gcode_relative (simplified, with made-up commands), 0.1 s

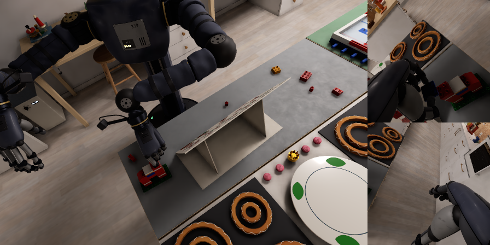R 610 -227 334, 0 0 -100, 97 25 0, 96, tips 15 -12 123, 21 106 124, 4 106 125, -13 107 122, -28 104 102. L 593 62 154, 0 1 -100, -92 -39 0, 16, tips 17 -25 107, 17 -67 108, 6 -45 64, -10 -42 57, -22 -41 52. Base. Camera 893 267 796, -55 -12 -83, 4 98 -17

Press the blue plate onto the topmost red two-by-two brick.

T2 G91 G1 X2.0 Y-2.3 Z-7.3 A0.0 B0.0 C0.4 S1.3
